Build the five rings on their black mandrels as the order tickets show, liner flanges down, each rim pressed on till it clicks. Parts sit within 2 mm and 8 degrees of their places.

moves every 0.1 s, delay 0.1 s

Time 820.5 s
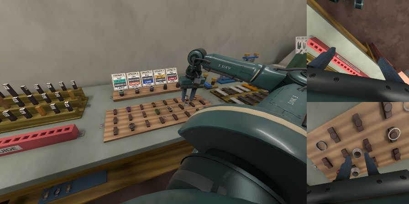C535 R547577361500600500400500494033e602533311 L395535258500600500432500427110e398493183 E452535

R501500500500518500500
R500500500500518500500
R500500500500518500500
R500500500500518500500
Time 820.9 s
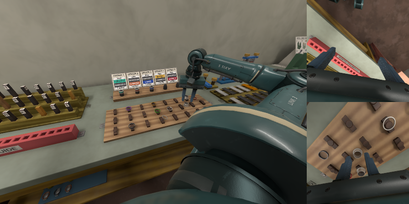C535 R547578361500600500402500521033e602534311 L395535258500600500432500427110e398493183 E452535

R501500500500518500500
R500500500500518500500
R500500500500518500500
R500500500500518500500
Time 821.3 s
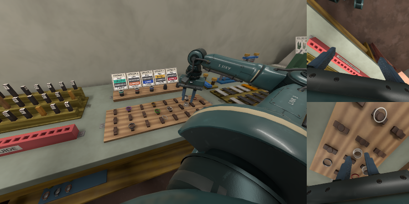C535 R547578361500600500412500547033e602533311 L395535258500600500432500427110e398493183 E452535

R500500500500518500500
R500500500500517501500
R500500500500511501500
hold
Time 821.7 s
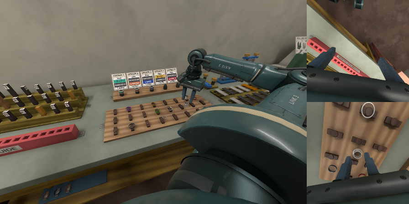C535 R547578361500600500426500568033e602533311 L395535258500600500432500427110e398493183 E452535

hold
R501507500
R501513500
R501514500
